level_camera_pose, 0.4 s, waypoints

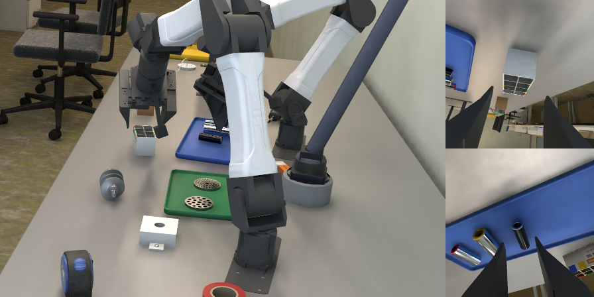R 56 511 1593, -33 94 10, -33 -1 -95, 40. L -116 494 1483, -12 77 63, -98 0 -18, 68. Camera 565, 4 34 94, 99 -11 0
R514628648467594510467499405040 L471624621488577563402500482068

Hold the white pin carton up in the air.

L471623621488576564402499482068
